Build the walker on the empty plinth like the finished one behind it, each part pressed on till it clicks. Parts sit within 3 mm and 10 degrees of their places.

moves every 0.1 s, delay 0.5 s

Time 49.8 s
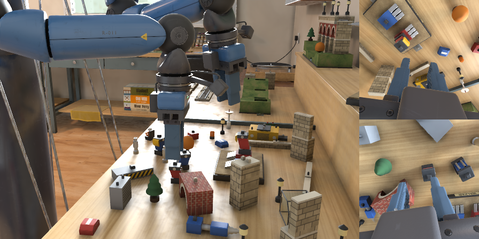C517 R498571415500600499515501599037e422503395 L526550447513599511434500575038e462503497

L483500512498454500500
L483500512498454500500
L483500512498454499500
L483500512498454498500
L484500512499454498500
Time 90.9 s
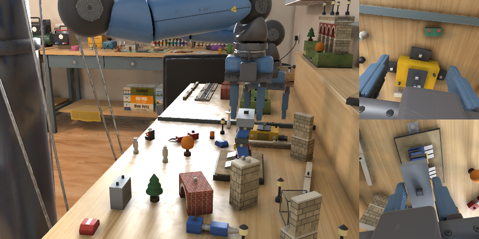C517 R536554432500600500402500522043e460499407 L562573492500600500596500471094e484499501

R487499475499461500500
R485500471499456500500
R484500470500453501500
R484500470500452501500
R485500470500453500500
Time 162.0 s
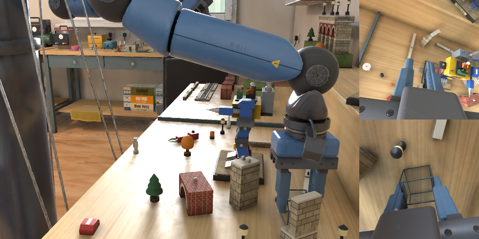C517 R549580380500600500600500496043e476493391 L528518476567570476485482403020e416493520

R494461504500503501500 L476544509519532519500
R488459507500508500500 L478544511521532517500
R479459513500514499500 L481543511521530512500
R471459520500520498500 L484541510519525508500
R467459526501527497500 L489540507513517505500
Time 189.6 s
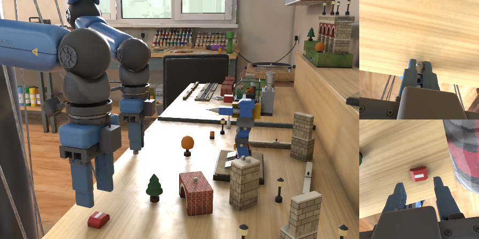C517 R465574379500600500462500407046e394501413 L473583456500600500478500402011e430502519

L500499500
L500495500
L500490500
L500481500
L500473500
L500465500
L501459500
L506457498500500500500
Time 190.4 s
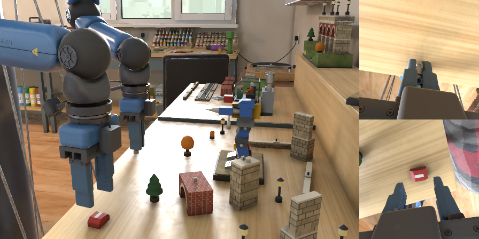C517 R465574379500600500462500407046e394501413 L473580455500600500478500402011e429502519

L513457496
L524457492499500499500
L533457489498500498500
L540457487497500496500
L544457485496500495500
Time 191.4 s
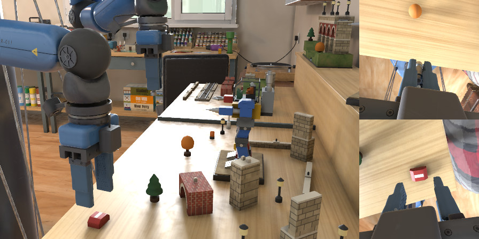C517 R465574379500600500462500407046e394501412 L490539450504600495478496402011e438503507

L544498487504500503500
L544500488504500504500
L543500488503500503500
L542500488502500503500
L539500488502500503500
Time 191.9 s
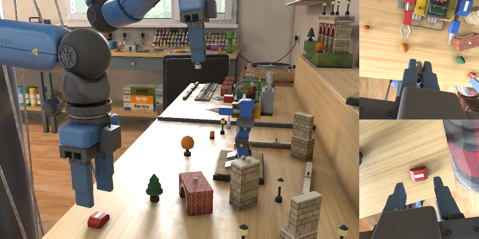C517 R465574379500600500462500407046e394501413 L516526442510599491478493403011e456500492

L532501490502500502500
L523505493502500502500
L513512496
L506516498501500501500
L501514500
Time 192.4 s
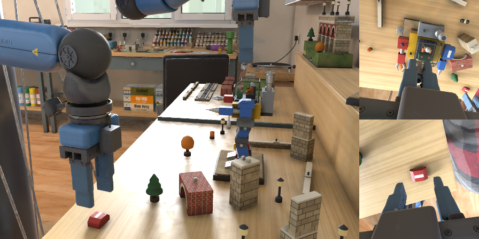C517 R465574379500600500462500407046e394501412 L540526435502600497478498402011e478489480

L500509500
L499505500
hold
hold
hold
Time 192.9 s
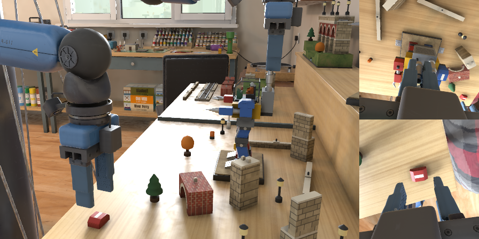C517 R465574379500600500462500407046e394501413 L549531432499600501478500402011e484483476

L498500502
L497500504
L498500503
L499501501
L500503500
L500505500
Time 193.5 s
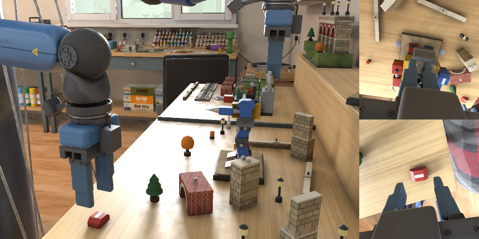C517 R465574379500600500462500407046e394501413 L549533432499600500478500402011e483484477

L500505500
L500505500
hold
L499501500
hold
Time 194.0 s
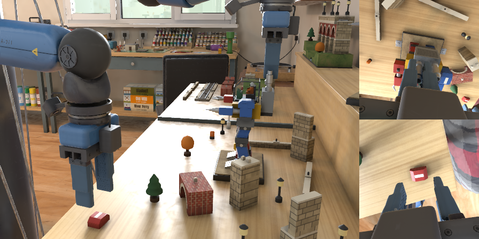C517 R465574379500600500462500407046e394501413 L548534433499600500478500402011e483485477

hold
L500504500
L500507500
L499510500
L499512500
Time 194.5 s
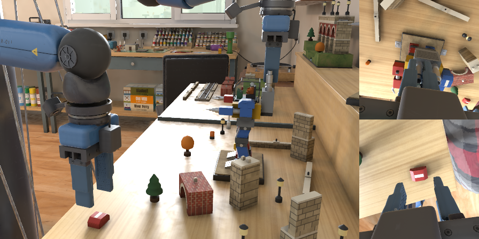C517 R465574379500600500462500407046e394501413 L548536433499600500478500402011e483485477

L499512501500500500500
hold
hold
L499507500
L499502501
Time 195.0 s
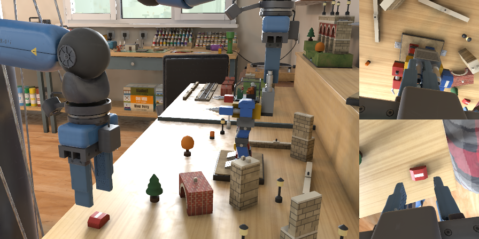C517 R464574379500600500462500407046e394500413 L548536433500600500478500402011e483484477

L499499500
L500497500
hold
hold
L500497500500500500510
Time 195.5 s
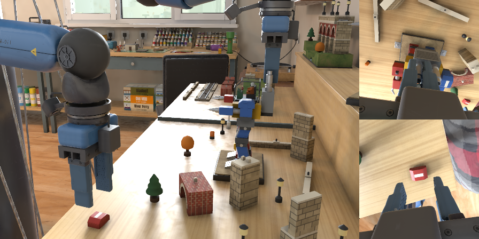C517 R465574379500600500462500407046e394501412 L548536433500600500478500402011e482485477

L500498500500500500507
hold
hold
hold
hold
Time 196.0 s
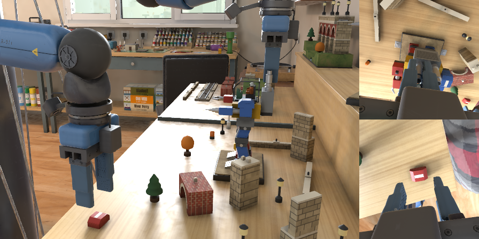C517 R465574379500600500462500407046e394501412 L548536433499600500478500402011e482485477

hold
hold
hold
R501503499 L500493500
R502506498 L500484500
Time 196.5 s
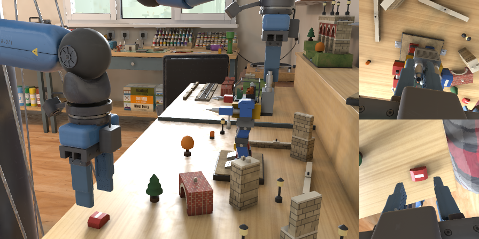C517 R465574379500600500462500407046e394501413 L548535433499600500478500402018e483485477

R502511499 L500473501499500499500
R501515500 L499466503
R500516500 L498473511500500499500
R500515500 L498485521500500499522
R500513500 L496500534499500499500
R500509501500500500460 L494512546499500499500
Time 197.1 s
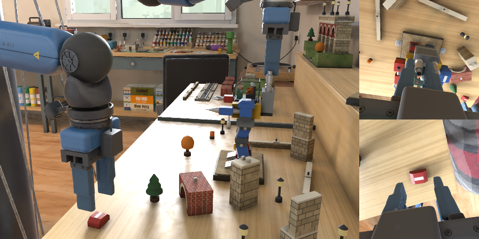C517 R466578378500600500462500407046e395501412 L548527433500600499478499402018e483485477

R499504501500500500460 L492523552
R499501501500500500460 L492531554501500501500
L492537555502500502500
L492540554
R500500500500500500468 L492540553501500501500
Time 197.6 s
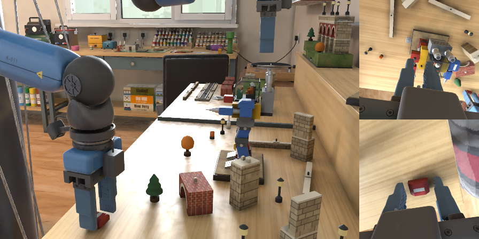C517 R466585378500600500462500407046e397501411 L546523447502600498478499402030e479490485

L492540554
L492540554
L492539552
L493536544
L495532534
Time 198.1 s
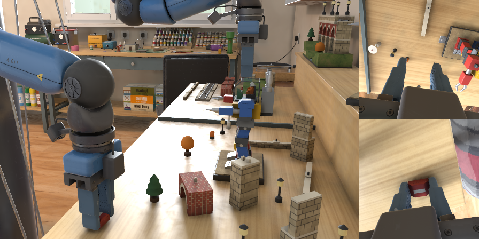C517 R466585378500600500462500407032e397501411 L542543478500600499478500402040e466498500

R500500499 L498523520
L499513509
L500505503
hold
hold
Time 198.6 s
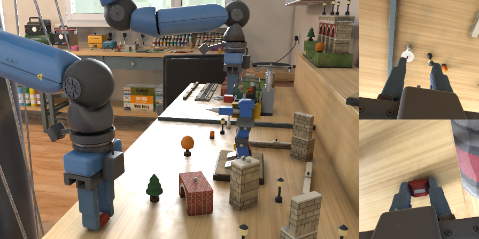C517 R466585379500600500462500407032e397501411 L538564503500600499478499402040e459501507

R500495500
R500489500
R500480500
R500471500
R500462500
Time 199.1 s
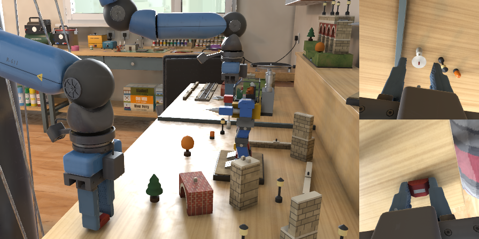C517 R466585378500600500462500407032e397501411 L538568506500600500478500402040e459501508

R501457501
R506456505500503500500
R512456511500506499500 L500500500
R520455518500511499500
R528455524500515498500
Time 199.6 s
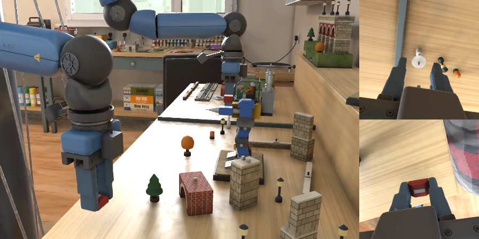C517 R466572378500600500462500407032e394501412 L538568506500600500478500402040e459501508

R534455529500517496500
R537456532501519494500
R538462533503520493500
R538469534504520493500
R538478534504520494500
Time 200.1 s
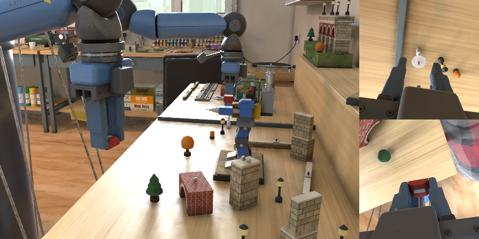C517 R474547386502600499448500414032e397502408 L538568506500600500478500402040e459501508

R538487534505520496500
R537494533505520499500
R536498533504519501500
R536500533504519502500
R535500533504519502500
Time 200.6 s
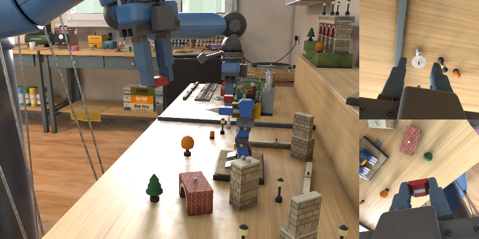C517 R494528404513599500421510439032e414503403 L538568506500600500478500402040e459501508

R535500533503519503500
R534500533502520505500
R534499533501520505500
R534500532501519504500
R531502529500517503500
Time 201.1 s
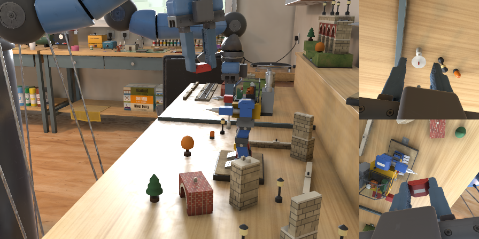C517 R514527422512599503404512473032e435501407 L538568506500600500478500402040e459501508

R526506524500515503500
R518514517500511503500
R511521510500507502500
R505525505500503500500
R501525501
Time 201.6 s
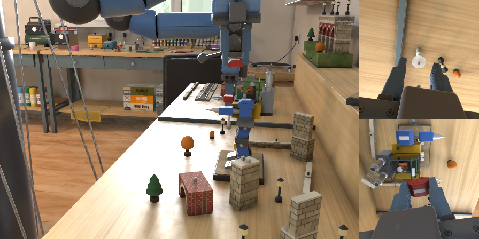C517 R533528439503600501400503509032e458491416 L538568506500600500478500402040e459501508

R499519499
R499512499
hold
R500501500
hold
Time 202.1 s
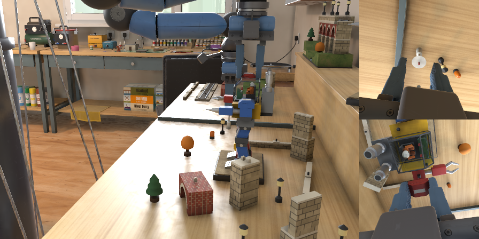C517 R539539445500600501402500521032e463488419 L538568506500600500478500402040e459501508

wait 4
R500499500
hold
hold
hold
R500501500500501500500
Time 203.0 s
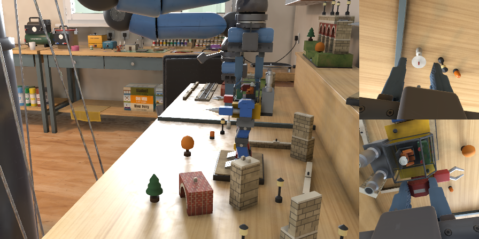C517 R539542445500600501402500521032e463488419 L538568506500600500478500402040e459501508

R501502500
R501504500
R500506500
R500506500
R500505499
R500503499
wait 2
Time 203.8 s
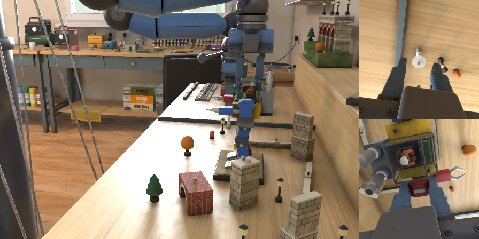C517 R539544445500600501402500522032e463488419 L538568506500600500478500402040e459501508

R500505500
R500507500
R500510499
R500512499
R500512498
hold
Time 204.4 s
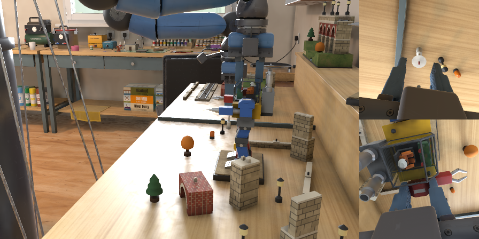C517 R539545445500600501402500522032e463488419 L538568506500600500478500402040e459501508

hold
R500507498
R500502498
R500499499
R500498499
